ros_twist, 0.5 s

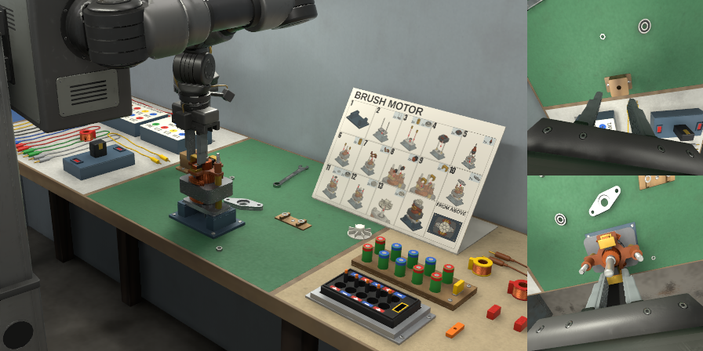R 350 -51 1056, 0 0 -100, 15 -99 0, 25. L 540 239 1033, 1 0 -100, -97 24 -1, 45. Base. Camera -483 -1360 1678, 57 72 -40, 79 -61 1

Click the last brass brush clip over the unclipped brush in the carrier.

right_twist: {linear: {x: 0.000, y: -0.001, z: -0.021}, angular: {x: 0.00, y: 0.00, z: 0.00}}
right_gripper: {position: 0.015}
left_twist: {linear: {x: 0.000, y: 0.000, z: 0.000}, angular: {x: 0.00, y: 0.00, z: 0.00}}
left_gripper: {position: 0.045}
cmd_vel: {linear: {x: 0.000, y: 0.000}, angular: {z: 0.000}}
